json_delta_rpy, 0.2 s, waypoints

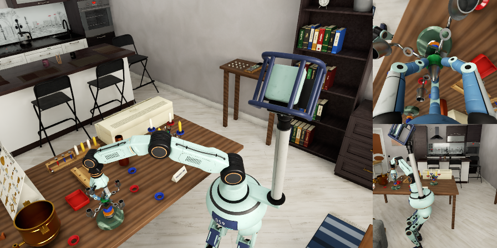R 313 -573 183, 0 0 -100, -6 -100 0, 30, tips 0 -23 146, 21 11 147, -20 12 147. Base. Camera 927 393 1230, -71 -48 -52, -53 85 -6

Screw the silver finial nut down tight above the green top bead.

{"arm": {"position": {"x": 0.1, "y": -0.2, "z": 0.0}, "rotation": {"roll": -0.1, "pitch": 0.0, "yaw": 10.7}, "thumb": {"thumb_x": 0.0, "thumb_y": -0.2, "thumb_z": 0.0}, "index": {"index_x": -0.7, "index_y": -0.1, "index_z": -0.1}, "middle": {"middle_x": -0.2, "middle_y": 0.0, "middle_z": 0.0}}}
